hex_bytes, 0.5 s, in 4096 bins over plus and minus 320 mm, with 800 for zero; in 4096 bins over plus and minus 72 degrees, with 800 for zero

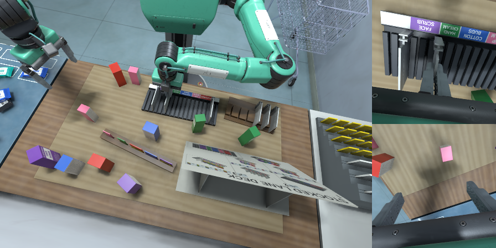R -372 475 374, 0 100 1, -41 1 -91, 110. L -30 637 410, 0 100 -1, 98 0 -20, 3. Base. Camera 728, 6 92 39, 100 -7 0

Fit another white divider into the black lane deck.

800800800800800800000803807800800800800FFA800800800
